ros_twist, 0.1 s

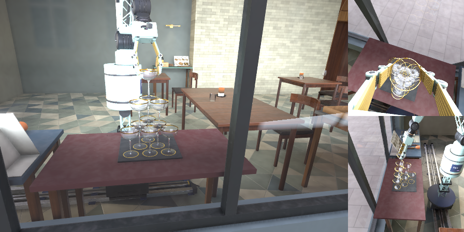R 161 -665 1212, 8 -38 -92, -98 -19 0, 97. Base. Camera 90 -1791 1340, 17 93 -31, 98 -17 3

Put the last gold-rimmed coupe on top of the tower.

twist: {linear: {x: 0.000, y: 0.001, z: -0.032}, angular: {x: 0.00, y: 0.00, z: 0.00}}
gripper: {position: 0.087}
cmd_vel: {linear: {x: 0.000, y: 0.000}, angular: {z: 0.00}}
